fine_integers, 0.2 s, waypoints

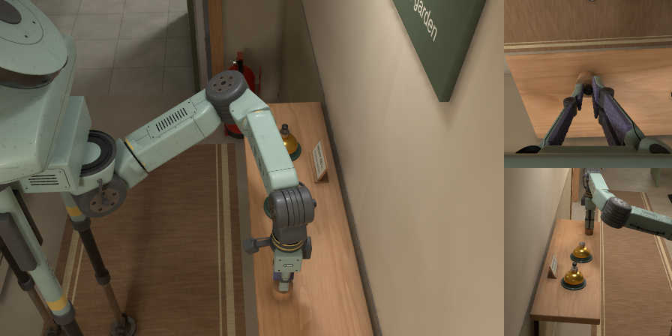R 632 -205 56, 0 0 -100, 4 100 0, 14. Camera 522 -790 1049, 5 67 -74, 100 -6 1
63244,-20468,5584,-677,-31383,21,1445

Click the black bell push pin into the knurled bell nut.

63247,-20469,7484,-677,-31382,21,76
